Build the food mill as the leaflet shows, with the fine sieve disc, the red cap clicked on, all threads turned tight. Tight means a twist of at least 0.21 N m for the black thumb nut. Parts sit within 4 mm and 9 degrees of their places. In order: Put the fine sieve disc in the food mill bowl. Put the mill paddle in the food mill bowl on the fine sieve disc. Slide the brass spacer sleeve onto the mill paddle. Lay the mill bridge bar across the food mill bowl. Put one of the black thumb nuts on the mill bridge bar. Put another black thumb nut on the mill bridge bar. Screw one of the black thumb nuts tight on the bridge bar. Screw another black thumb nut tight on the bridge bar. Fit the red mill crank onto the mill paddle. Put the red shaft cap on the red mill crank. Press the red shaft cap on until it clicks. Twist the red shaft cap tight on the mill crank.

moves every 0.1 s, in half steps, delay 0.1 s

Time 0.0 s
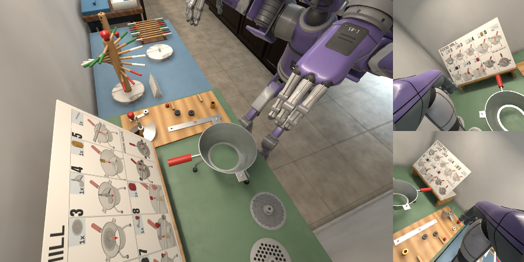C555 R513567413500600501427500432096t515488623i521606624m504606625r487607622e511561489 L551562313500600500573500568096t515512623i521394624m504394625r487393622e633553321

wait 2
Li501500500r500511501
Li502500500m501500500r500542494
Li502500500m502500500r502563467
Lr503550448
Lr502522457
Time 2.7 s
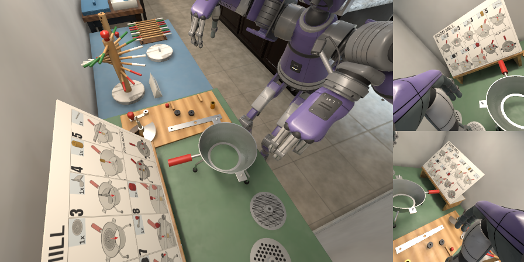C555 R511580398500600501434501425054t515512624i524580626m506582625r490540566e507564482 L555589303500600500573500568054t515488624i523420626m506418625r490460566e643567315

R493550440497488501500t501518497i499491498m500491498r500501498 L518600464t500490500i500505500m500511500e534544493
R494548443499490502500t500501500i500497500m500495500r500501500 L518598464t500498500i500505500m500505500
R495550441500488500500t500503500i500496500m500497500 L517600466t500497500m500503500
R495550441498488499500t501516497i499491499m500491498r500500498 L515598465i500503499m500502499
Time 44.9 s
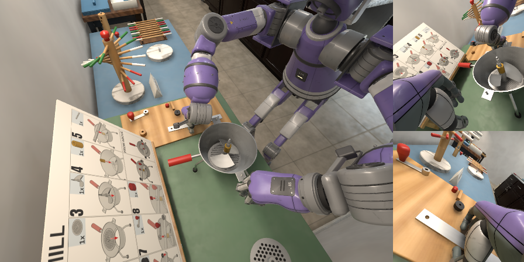C555 R495659368500600500469500595020t517522606i517572607m506544575r490540566e515579409 L541609280500600500595500469026t515473625i523433626m506433625r490460566e628581297

Rt500502500i500495500
Ri501495500
Rt500502500i500495500
Rt500503500i500496501
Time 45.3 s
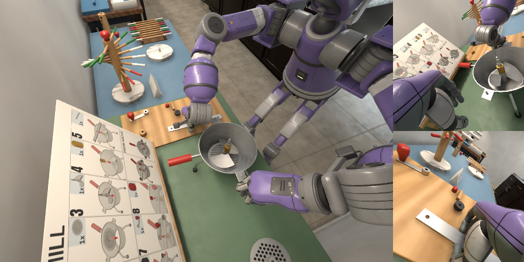C555 R495659368500600500469500595013t517526606i517566607m506544575r490540566e515579409 L541609280500600500595500469026t515473625i523433626m506433625r490460566e628581297

Rt500500499i500499500
Rt500502499i500497499m500500498r500500498
Rm500500497r500500497
R495502498t501504499i501496499m500500497r500500497
R485500495i501495498m500500497r500500497
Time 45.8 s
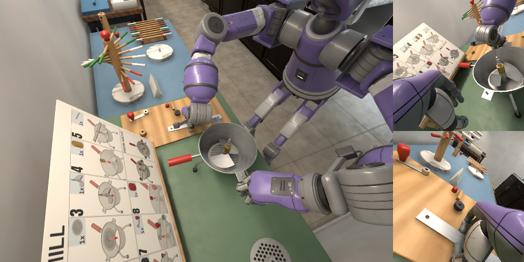C555 R495659368500600500469500595011t517528606i518565608m506544572r490540564e515579409 L541609280500600500595500469026t515473625i523433626m506433625r490460566e628581297

R477500492t500504498i501494498m500500497r500500497
R475500491t500506498i501493498m500500497r500500497
R475500491
R475500491t500507497i501492496m500500497r500501497
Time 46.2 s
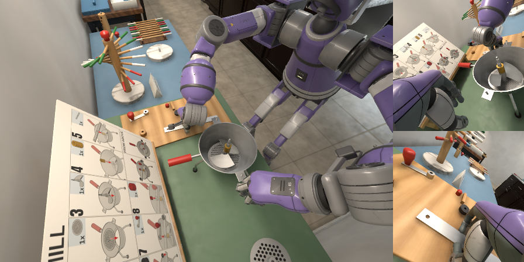C555 R491659367500600500469500595011t517528607i518564608m506544568r490540560e516581408 L541609280500600500595500469026t515473625i523433626m506433625r490460566e628581297

R481500494
Ri502491496m500500497r500501498
hold
Rm500501498r500501498
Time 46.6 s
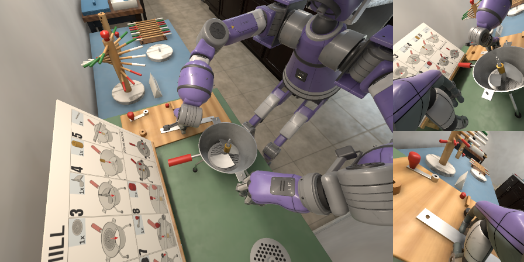C555 R487659366500600500469500595011t518528607i518564608m506544565r490542558e517582406 L541609280500600500595500469026t515473625i523433626m506433625r490460566e628581297

hold
Rt500504498i500495498r500500499
Rt501500500i499500500m500499501r500499501
Rt500499500i500501500
Rt500498500i500502500
R504502502t499497500i500502500
R514502504t500497500i500503500
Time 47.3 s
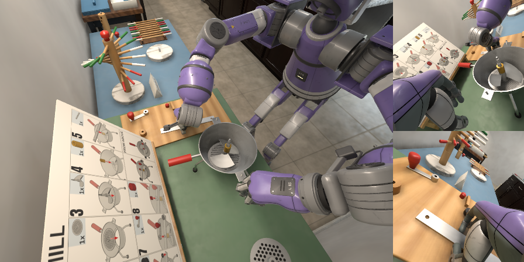C555 R488659366500600500469500595013t518526607i518566608m506543565r490541557e517582406 L541609280500600500595500469026t515473625i523433626m506433625r490460566e628581297

R523500508t499496500i499507500m500500504r500499504
R525500509i499507500m500500506r500499506
R523502508500502500500m500500506r500499506
R521504507i499503500m500500505r500500504
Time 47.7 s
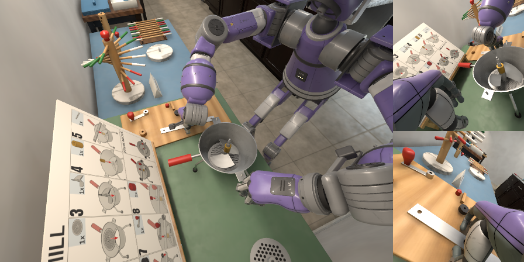C555 R492659367500600500469500595021t517522607i517572608m506543570r490540562e516581408 L541609280500600500595500469026t515473625i523433626m506433625r490460566e628581297

R515504506r500500503
Ri499501500m500500502
Rt500501499
Rt500504499i500497500r500500499
Rt501507498i501494499m500500497r500500497
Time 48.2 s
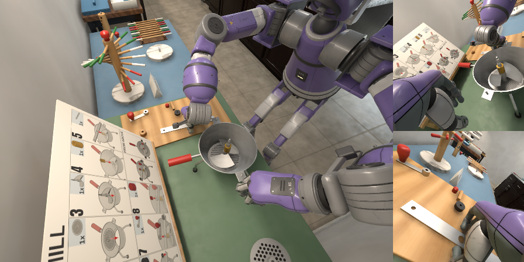C555 R495659368500600500470500595021t517522606i517573607m506543574r490540566e515580409 L541609280500600500595500469026t515473625i523433626m506433625r490460566e628581297

R500502500t501509498i501491498
Rt501508498i501493498m500500497r500500497
R500500500m500500497r500500497
Rt501506499i501495499m500500497
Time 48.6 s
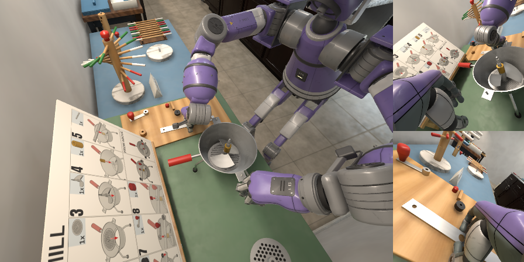C555 R495660368500600500470500595011t517529605i517567606m506543571r490540562e515580409 L541609280500600500595500469026t515473625i523433626m506433625r490460566e628581297

R500486500t500506498i501493498m500500497r500500497
R500460500t500507498i501492498m500500497
R500430500t500508497i501492497m500500497r500501497
R500408500i501492497m500500497
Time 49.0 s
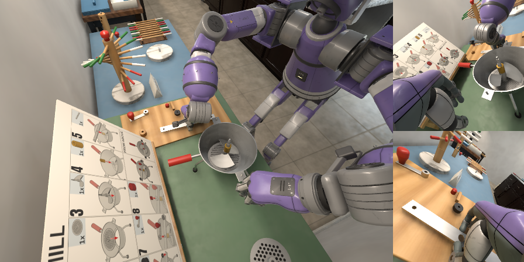C555 R495656368500600500470500595010t518530606i517567607m506543567r490540559e515578410 L541609280500600500595500469026t515473625i523433626m506433625r490460566e628581297

R501396498t501509496m500501498
R504398495i502491497m500501498r500501499
R513414486500490500500
R524440471500470500500
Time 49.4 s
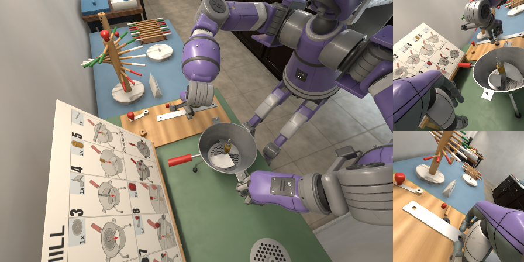C555 R495635368500600500470500595011t518530606i517567607m506544564r490541557e516566413 L541609280500600500595500469026t515473625i523433626m506433625r490460566e628581297

R534462458500454500500t500509496m500501499r500501499
R540476450502448501500
R543478447502446501500
R545480448500446500500
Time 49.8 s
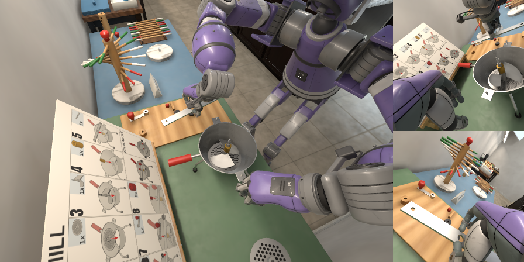C555 R502625359500600500443500582011t518530606i518566608m506545562r490543556e519560410 L541609280500600500595500469026t515473625i523433626m506433625r490460566e628581297

R544480449498446499500e521474487
R543480447498448499500
R543480447500446500500
R545480448500446500500
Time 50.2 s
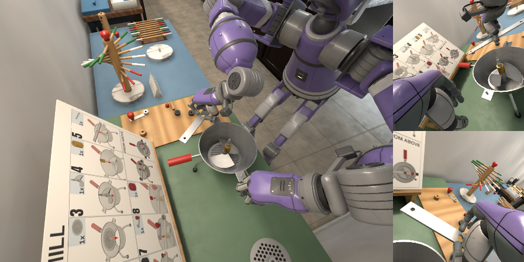C555 R511620348500600500415500552011t518530606i518566608m506545562r490543556e524555407 L541609280500600500595500469026t515473625i523433626m506433625r490460566e628581297

R543480447500446500500
R542482449500448500500
R543486447498446499500
R543492447498446499500
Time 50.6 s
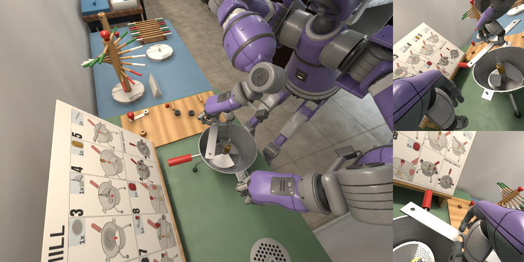C555 R520616336500600501401500514011t518530606i518566608m506545562r490543556e528553404 L541609280500600500595500469026t515473625i523433626m506433625r490460566e628581297

R541496452500452500500
R535502461500460500500
R522506475498472499500
R509504489
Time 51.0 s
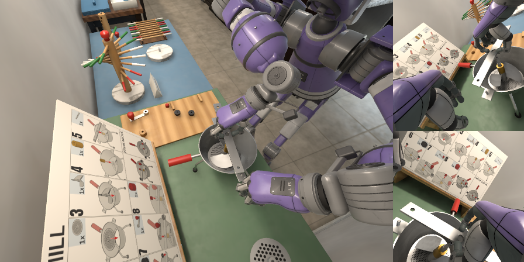C555 R529616325500600501403500477011t518530606i518566608m506545562r490543556e529553401 L541609280500600500595500469026t515473625i523433626m506433625r490460566e628581297

hold
hold
hold
R501502503496500498500
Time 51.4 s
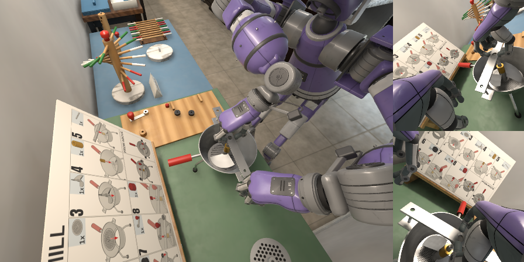C555 R530616324500600500404500472011t518530606i518566608m506545562r490543556e529554401 L541609280500600500595500469026t515473625i523433626m506433625r490460566e628581297

R502506505491502496500
R500514504491502496500
R499518502
R500524500
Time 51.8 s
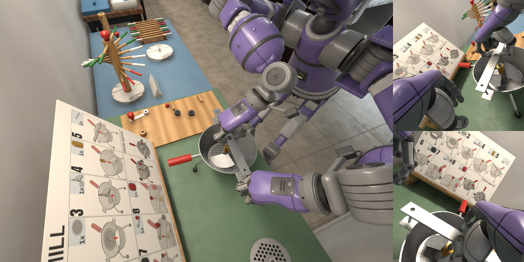C555 R530618324502600495404501473011t518530606i518566608m506545562r490543556e527554403 L541609280500600500595500469026t515473625i523433626m506433625r490460566e628581297

R500524500
R502514501
hold
hold
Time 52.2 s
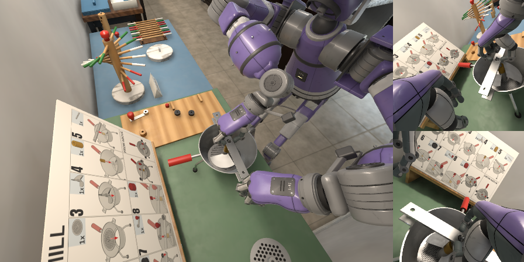C555 R531622324502600495404501473011t518530606i518566608m506545562r490543556e527556402 L541609280500600500595500469026t515473625i523433626m506433625r490460566e628581297

hold
R500502500497500501500
R498506499
R498510499
R500512500
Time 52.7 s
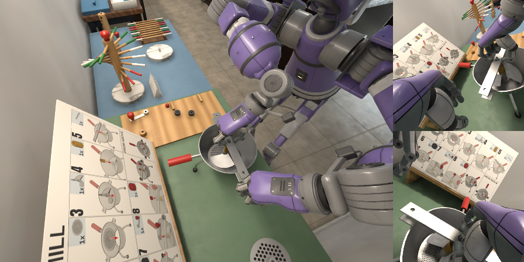C555 R531623324502600494404500473011t518530606i518566608m506545562r490543556e526557403 L541609280500600500595500469026t515473625i523433626m506433625r490460566e628581297

R500514500
R500516500e502502496
R500516500e502502496
R501512498e501502498
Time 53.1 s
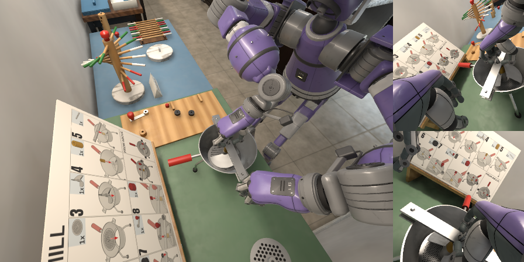C555 R530626324502600494404500473011t518530606i518566608m506545562r490543556e526558402 L541609280500600500595500469026t515473625i523433626m506433625r490460566e628581297

R500508500
hold
hold
Rt500505498i500495498
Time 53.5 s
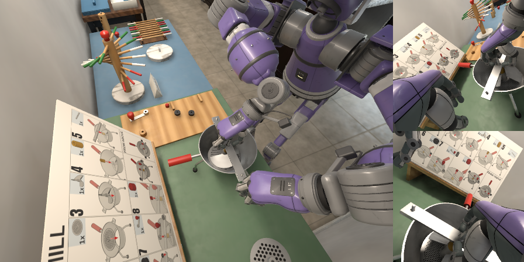C555 R531628324502600494404500473011t518530606i518567608m506545562r490543556e527558401 L541609280500600500595500469026t515473625i523433626m506433625r490460566e628581297

Rt500500499i500499500
Rt500499500i500501500
R500498500t500498500i500502500
R500480500t500497501i500503500
R500460500t500497500i500503500
R500446500t500496500i500503500
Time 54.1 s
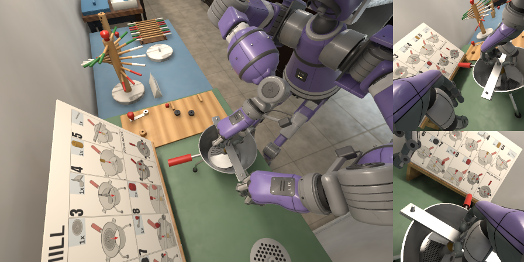C555 R530626324501600494404500473014t517528606i518568608m506545562r490543556e527557402 L541609280500600500595500469026t515473625i523433626m506433625r490460566e628581297

R501440498t499496500i499502500m500499505r500498504
R500448500m500499506r500499505
R500462500m500500506r500500506
R500480500t500499500m500500506r500499506
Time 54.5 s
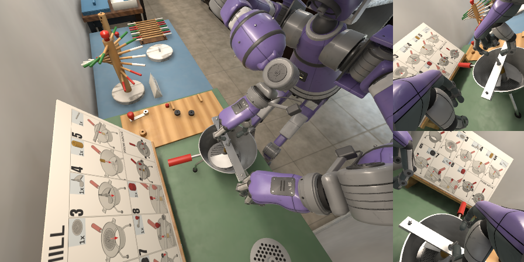C555 R531614324502600493404500473019t517523607i517571608m506544566r490541559e528552404 L541609280500600500595500469026t515473625i523433626m506433625r490460566e628581297

R500494500m500499505
Rm500499504r500499503
hold
Rr500500501
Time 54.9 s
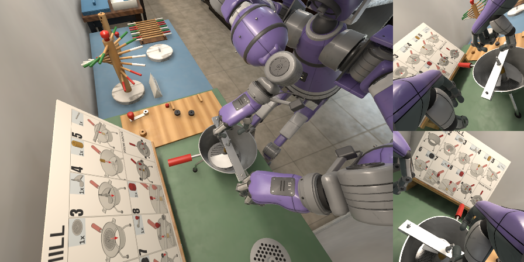C555 R530612324502600494404500473020t517523607i517571608m506543574r490540565e528551404 L541609280500600500595500469026t515473625i523433626m506433625r490460566e628581297

Rt500498504i499504506m500500505
Rt501489513i500514515m499505523
Rt502477517i501526516m498528544
Rt498470511i507526509m500552543
Rt498477503i506517501m501554525
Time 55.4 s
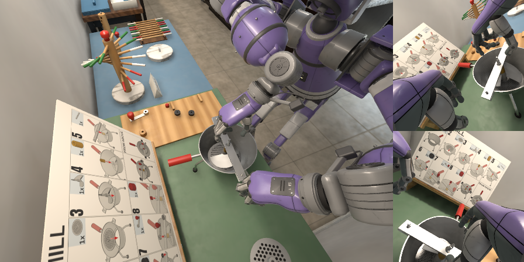C555 R530612324502600494404500473056t518505623i517594625m504558611r490540566e528551404 L541609280500600500595500469026t515473625i523433626m506433625r490460566e628581297

Rt498489499i505507499m502533506
Rt499496499m501516500
hold
hold
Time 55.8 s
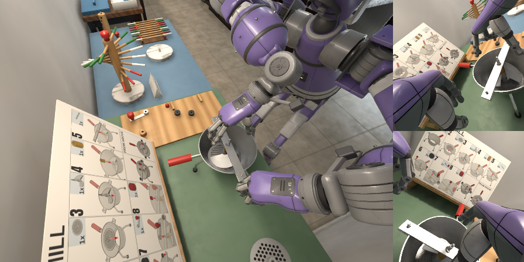C555 R530612324502600494404500473096t515488623i523605624m506605625r490540566e528551404 L541609280500600500595500469026t515473625i523433626m506433625r490460566e628581297

R489496521500494500500t500502501i500497501m500497500e476508525
R474496545502488501500t500508501i500492501m500491500e456512551
R459504569502484501500t500512501i500489501m500488500
R453512582502482501500t500513501i500489500m500488500
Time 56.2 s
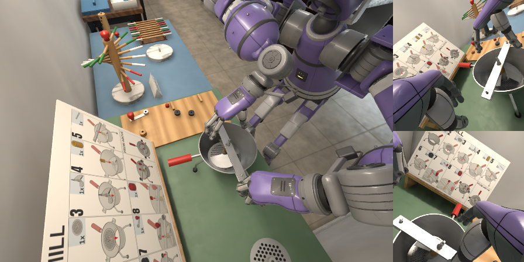C555 R527611331501600494406499467092t515492624i523599626m506600625r490540566e523552410 L541609280500600500595500469026t515473625i523433626m506433625r490460566e628581297

R451516588504482502500i500490500m500488500
R450516589504480502500i500490500m500488500
R449518591504480502500t500503498i500489500m500488500
R449518591504480502500t500508499i500490500m500488500
